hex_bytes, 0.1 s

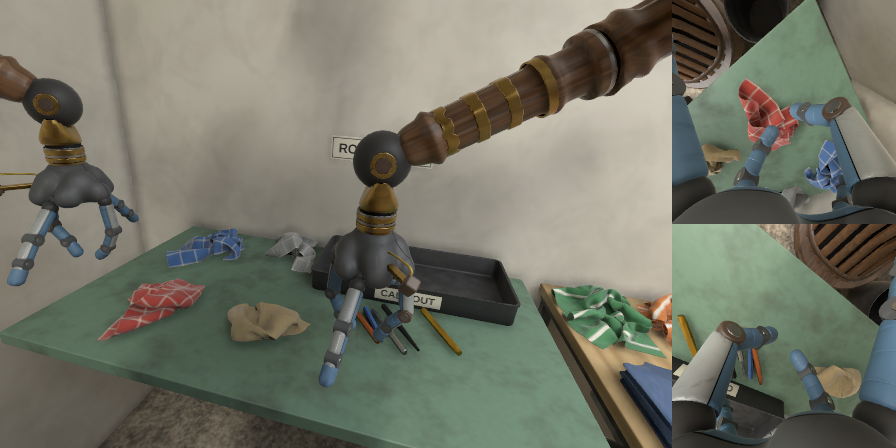R 71 366 469, 0 100 0, -90 0 43, 31, tips 0 -25 179, 146 0 158, 0 25 179, -146 0 158. L -489 327 617, 0 100 0, -100 0 8, 29, tips 0 25 179, 146 0 157, 0 -24 179, -146 0 157. Base. Camera 485, 2 36 93, 100 -6 0

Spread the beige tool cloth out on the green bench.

7EB84680880180188FE6E8008387DA7D680081D8007A47C781080080E800800800800800800D99800800800800800800800800800800800800800800800
